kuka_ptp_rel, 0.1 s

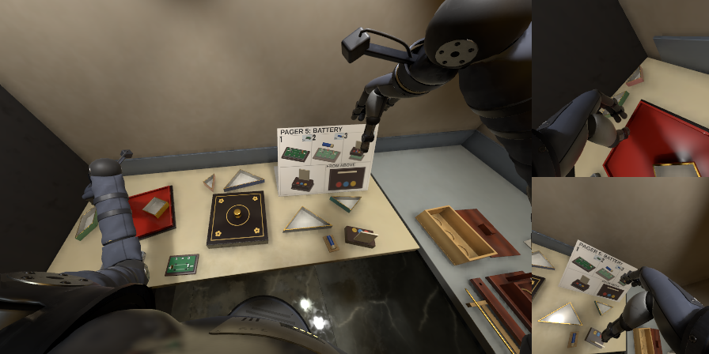R joints 88 35 -53 117 65 -113 67, 492 -127 447, 0 0 -100, 100 0 0, 96, tips 15 -12 123, 21 106 124, 4 106 125, -13 107 122, -28 104 102. L joints 11 23 36 93 -21 -93 50, 379 651 107, -3 4 -100, 7 -100 -4, 15, tips 15 -32 124, 23 -62 125, 6 -62 125, -10 -40 66, -21 -39 59. Torso joints 771. Base. Camera 126 15 678, 63 12 -76, 19 -98 0

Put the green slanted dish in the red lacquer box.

R: PTP_REL {A1 0.06, A2 -0.05, A3 0.01, A4 -0.04, A5 0.03, A6 -0.05, A7 0.00}
L: PTP_REL {A1 0.76, A2 1.40, A3 0.63, A4 -3.70, A5 -2.59, A6 0.91, A7 3.93}
